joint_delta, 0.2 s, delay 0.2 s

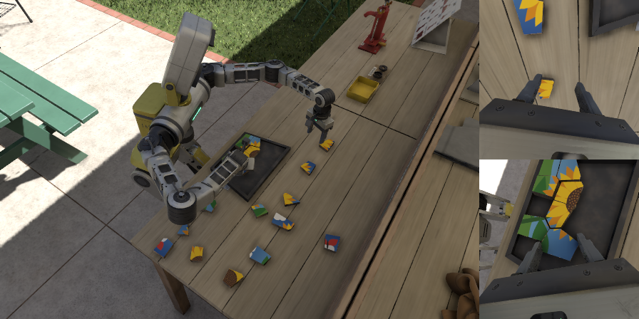R joints 104 46 -109 127 -69 49 -34, 311 -43 46, -14 52 -85, 97 26 0, 68. L joints 90 29 -80 66 86 -99 91, 561 199 79, 0 0 -100, -82 58 0, 65. Torso joints 265. Base. Camera 617 -871 1173, -22 59 -78, 94 35 0

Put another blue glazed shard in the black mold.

R487494489499479485505490 B500500500
